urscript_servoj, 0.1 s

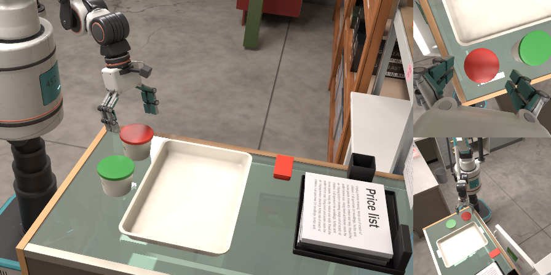R joints 30 34 153 0 72 0, 538 -295 1027, 27 -16 -95, -50 -86 0, 120. Torso joints 257. Camera 935 -1333 1771, -15 80 -58, 97 22 5
servoj([0.5267, 0.5925, 2.6689, -0.0022, 1.2553, 0.0009])
rq_move(0)
set_torso([0.257])

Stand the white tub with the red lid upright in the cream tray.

servoj([0.5257, 0.6717, 2.7224, -0.0022, 1.2575, 0.0017])
